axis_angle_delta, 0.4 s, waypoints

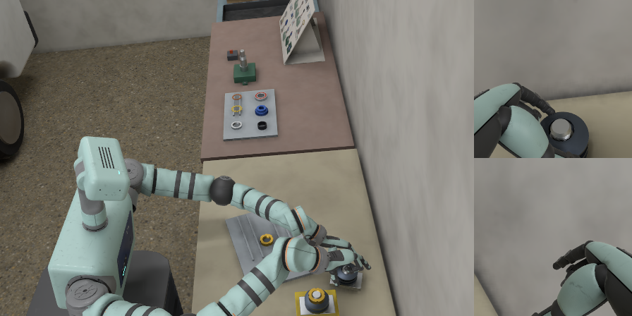R 741 -154 241, 34 -2 -94, 90 30 32, 51, tips 12 -4 105, 13 83 105, 6 37 62. L 745 0 55, 22 -57 -79, -94 -35 -1, 39, tips 12 -4 105, 12 -74 106, 5 -38 53. Base. Camera 631 -979 1383, -11 74 -66, 99 5 -12

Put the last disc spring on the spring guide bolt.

right position: 0.0 0.0 0.0; gripper: 5.1; thumb: 0.0 0.0 0.0; index: 0.0 0.0 0.0; middle: 0.0 0.0 0.0
left position: 0.0 0.0 -0.6; rotation: 0.90 -0.36 0.25 0.1; gripper: 2.3; thumb: 0.1 -1.2 0.0; index: 0.1 1.2 0.0; middle: 0.0 0.0 0.0
base: 0.0 0.0 0.0
